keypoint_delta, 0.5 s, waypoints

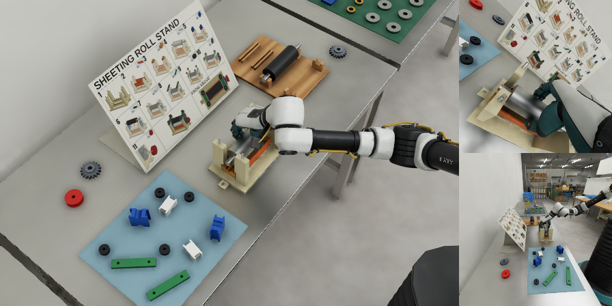R 49 1151 843, 4 100 4, -78 1 62, 43, tips 15 19 124, 24 76 125, 6 76 125, -10 43 56, -22 42 51. Base. Camera 1233, 0 82 57, 100 0 0

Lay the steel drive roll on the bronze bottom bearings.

R501506499483501506507501487t504542483i498476494m499477492r500500500l500500500 B500500500
